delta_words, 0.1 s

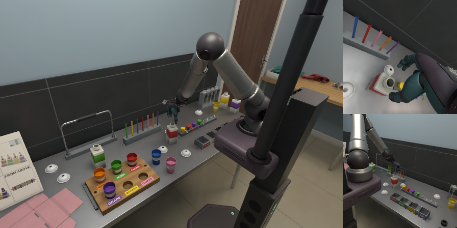R 43 647 1023, 6 100 0, -42 2 91, 68, tips 15 5 125, 24 89 125, 6 88 125, -10 40 66, -22 39 59. Base. Camera 828, 3 52 86, 100 -5 0

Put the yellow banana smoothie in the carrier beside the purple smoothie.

R right 47 down 1 away 55 tipaway 1 cw 5 tipright 1 open 1t500500500i500500500r500500500l500500500 B500500500
